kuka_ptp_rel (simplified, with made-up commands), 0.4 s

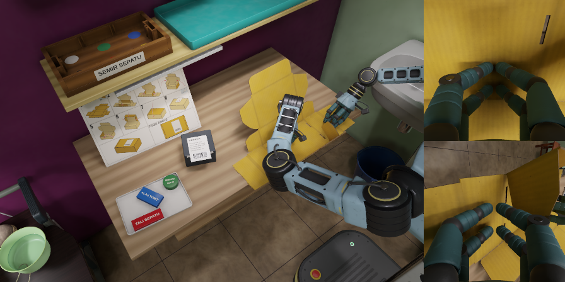R joints 60 55 -84 86 120 -53 -81, 478 -162 791, 0 70 -72, -1 72 70, 3, tips 19 -9 131, 19 10 131, -19 10 131, -19 -9 131. L joints 65 16 -80 72 65 -84 -35, 518 56 778, 3 0 -100, -1 100 0, 2, tips 19 9 131, 19 -9 131, -19 -9 131, -19 10 131. Torso joints 659. Base. Camera -1 688 1786, 54 -32 -78, -56 -82 -5

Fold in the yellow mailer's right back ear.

R: PTP_REL {A1 2.56, A2 -6.88, A3 1.31, A4 -14.53, A5 -0.46, A6 3.75, A7 7.73}
R: GRIP(3.0)
L: GRIP(18.3)
